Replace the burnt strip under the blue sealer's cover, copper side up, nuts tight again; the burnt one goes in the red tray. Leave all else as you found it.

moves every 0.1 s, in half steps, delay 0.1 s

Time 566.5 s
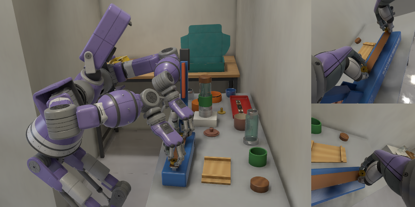C522 R504650485500600500566500425020t515528624i524563625m507563626r490542556e422599465 L515650534500600500429500571020t516471625i524436625m506436625r490457556e508596627

R500500500500468500500t500499500i500501500m499502499 L500500500500468500500t500501500i500498500m500498500
R500500500500448500500t500498500i500502500 L500500500500446500500t500501500i500497500m500497500e492482462
R500502500500422500500t500498500i500503500m500503500 L500500500500422500500t500502500i500497500m500497500
R498502499500404500500t500498500 L499500497500406500500t500503500
R499500497500402500500i500503500m500503500r500499501e456514493 L499500497503402499500e475490408
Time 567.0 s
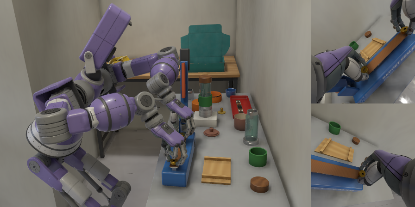C522 R504650486499600500590501456025t515526625i524565626m505566625r490542557e414602462 L515650535500600500407500538026t515474625i524433626m507433626r491458557e507594618

R501498498501406498500t500500499m501502500r500498504 L500500500503406499500t500501500r500501504
R500498500503408499500t500501500r500499505 L500500500501408498500r499501505e469498421
R500500500502410501500m501500500r500499506 L500502500500410500500r499501506
R501500498500404500500 L500500500500404500500r500501505e468516427
R500500500501404498500r500499503 L500502500502406501500t500499500e464516430
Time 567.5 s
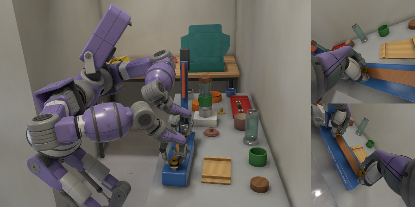C522 R504650486499600500591501542028t515525624i524568626m506569626r490541563e411606461 L515650534500600500413500451029t515476625i524431626m507432626r490459562e500594596

R501500503501434498500 L500500500503436499500r500500502
R501500503501474498500 L500500500501476498500r500500501
hold
R500500500
Rt500503500i500497500m500497500 Lt500496500i500503500m500503500
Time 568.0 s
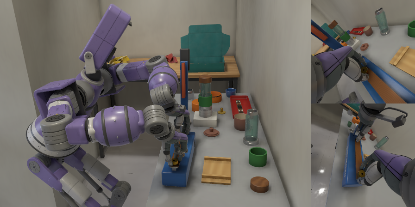C522 R504650486500600501561499579028t515525625i524568626m506568626r490540565e419607463 L515650535500600500445500417028t515475625i524431626m507432626r490460566e495596587

R500502500499502502500t500506500i500494500m500494500 L500500500500504500500t500493500i500506500m500506500
R500500500499506502500 Li500506500
R500500500500508500500t500500499i500494500m500494500 L500500500500508500500t500499499i500506499m500506499
R500500500500512500500t501504499i499498499m500498499 L500500500499514502500t500493498i499502499m500503499
R500500500500522500500t501510498i499496499m500496498r500501499 L500500500499522502500t500487497i499504499m499505498r500500499
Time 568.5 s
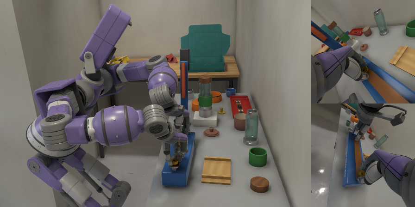C522 R504650485500600500564500577022t515527625i524563626m506564626r490540565e418607463 L515650534500600500441501419022t516473626i524436626m507436626r490460566e495596587

R498500499500536500500t502516496i499495498m500495497r500500497e472494497 L500500500500534500500t500482495i498506498m499506497r500500497
R498500499498558499500t502518495i499493498m500494497 L500500500500558500500t500481495i499508498m500507497
R500500500498580499500m499493497r500500497 L502500501500580500500t500483495m500507497r500500497e531494559
R500500500500590500500t503515496r500500497e470490498 L502500501498590499500r500500497
R502500501502592501500 L502500501500592500500
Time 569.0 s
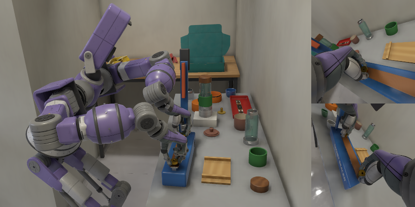C522 R504650485500600499591501542019t514530624i524563626m507564625r490540562e411606461 L515650534500600500412500452019t516471625i524436626m506437625r490460563e499594596

R502500501500592500500m500492497r500501497 L502500501500592500500t499483495r500500497
R502500501500598500500e522478505 L502500501499596502500
R502500501500600500500t504515496r500501497 L502500501499598502500t497484495r500499497
R501500498500604500500 L501500498499602502500e519518586
R501500498498590499500 L501498498497588501500
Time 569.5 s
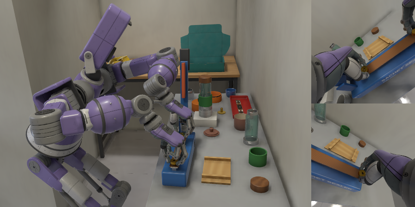C522 R504650486500600501591501458019t512530624i524563625m506564625r490541558e414601462 L515650535500600501407500537018t518470625i524436626m506438625r490460558e507594618

R500498500498552499500t507515496r500501499 L500498500498550499500t496484495r500499499
hold
Lt494485495i498509497m501505498r499499499
Rt509515496r500501499
R501500498499500502500t506509498i499496499m500495498 Lt496491498i499506499m500503499r500499500
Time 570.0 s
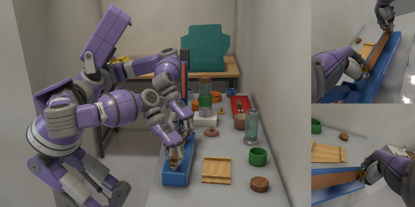C522 R504650486501600500566500425019t511529624i525562625m507564626r490542556e422599465 L515650535500600500429500571019t519470625i524436626m506438625r490458556e508597627

R501498498499496502500t501502500i500499500m500499500r500499500 L499498497500496500500t499498500i500501500m500501500r501500500
R500498500500490500500t500499500i500501500m500501500r500499501 L499498497500490500500t500501500i501499500m500499500
R498498499500482500500t500499500i500502500m500502500 L498498499500482500500t500501500i500498500m500498500
R498492499500474500500t500499500i500503500m500502500 L500490500500474500500t500501500i500498500m500498500
R500474500502472501500t500498500i500503500m500503500 L500474500500470500500t500502500i500497500m500498500
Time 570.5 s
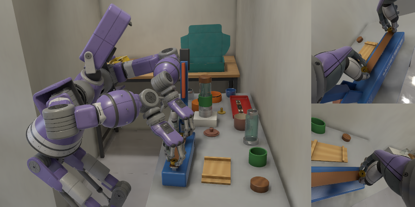C522 R504650485500600500571500430023t511527625i525563626m507565626r490542557e421599464 L515650534500600500424500565023t519473625i524435626m506436626r490458556e508596626

R498456499500470500500t501493500i500508500m500507500r500499503 L498460499500468500500t499507499i500493499m500493499r500501503e489468474
R496446498500466500500t503489500i499512500m500511500r500499505 L497452501502464501500t498511499i500489499m500488499r500501505e485460472
R490446497500466496500t503489500i499512500m500511500r500499505 L493448501499464497500t497511500i500489500m500487500r500502506e482456470
R482446495496472487500r500499506 L484448501494468486500t498507500i500493500r499501506
R472450492492478480500t501497500 L477450501491474478500t498503500r499501505
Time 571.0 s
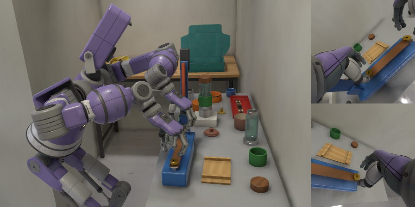C522 R503639485501600500589499454044t513517625i524576626m507576626r490541561e413599463 L514639534501600499408501538044t517482625i524423625m506424625r491459561e505588619

R467456490492480476500t501499500 L470454500491476475500m501499500r500500503
R463462488491482473500e427538494 L466460500491476473500
R463468488491486475500r500500501e428540496 L464466500492478476500
R465476489493488478500 L469472500492482480500
R473480491496488482500 L473480500495486484500
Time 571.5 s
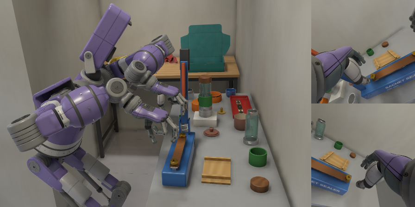C522 R496627482524597494593476472050t515514625i524579626m507580626r490540565e395606461 L507627534524597494404525515050t515485625i524421625m507421625r490460566e499578611

R480486494497492487500 L479486501497490487500
R490494497498496495500 L489494499498494495500
hold
R500502500 L502500501500500500500
hold
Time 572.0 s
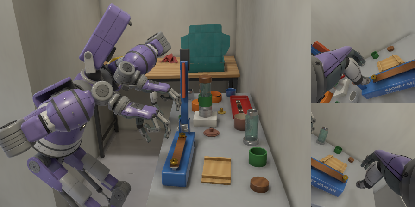C522 R491624481534594493591466479051t515514625i524579626m507580626r490540566e386609462 L503624534533594493406534506050t515485625i524421625m507421625r490460566e496575606

hold
hold
hold
hold
hold
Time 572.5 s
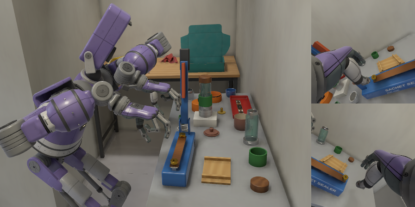C522 R491624481533594493591466478051t515514625i524579626m507580626r490540566e386609462 L503624534534594493406534506050t515485625i524421625m507421625r490460566e496575606

hold
hold
hold
hold
hold
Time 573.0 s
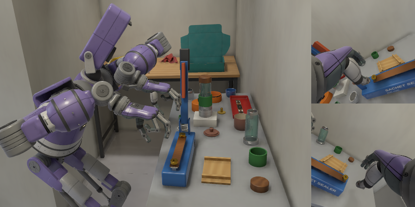C522 R491624481533594493591466478051t515514625i524579626m507580626r490540566e386609462 L503624534534594493406534506050t515485625i524421625m507421625r490460566e496575606

done
